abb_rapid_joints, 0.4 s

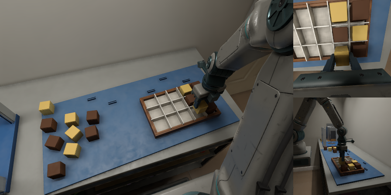R joints 30 26 0 123 0 31 -33, 419 -204 110, 0 0 -100, 5 -100 0, 38. Torso joints 536. Base. Camera 130 134 696, 54 -18 -82, -31 -95 1
MoveAbsJ [29.6,25.6,-0.1,123.1,0.2,31.0,-32.7], vmax, fine, tool0;
g_MoveTo 37.9;
Set_torso [536.4];
Set_base [0.0,0.0,0.0];

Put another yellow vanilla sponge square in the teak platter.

MoveAbsJ [29.6,30.8,-0.2,123.6,0.4,25.4,-32.4], vmax, fine, tool0;
g_MoveTo 52.9;
